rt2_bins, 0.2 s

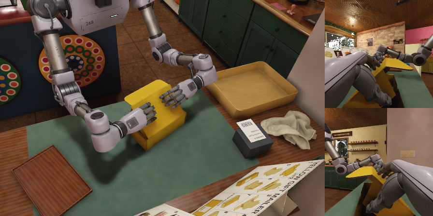R 467 -79 138, -49 64 -60, 35 77 53, 85, tips 15 -3 125, 25 97 125, 5 97 125, -15 97 122, -38 92 108. L 459 70 137, -41 -69 -60, -44 73 -52, 85, tips 15 3 124, 25 -97 125, 5 -97 125, -15 -97 122, -38 -95 107. Base. Camera 1038 -478 888, -51 47 -72, 63 77 5

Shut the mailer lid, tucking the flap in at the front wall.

0 126 127 122 127 124 130 32 127 127 128 128 128 128 128 128 128 128 128 128 128 128 128 125 130 122 129 123 126 33 128 128 128 128 128 128 128 128 128 128 128 128 128 128 128 128 128 128
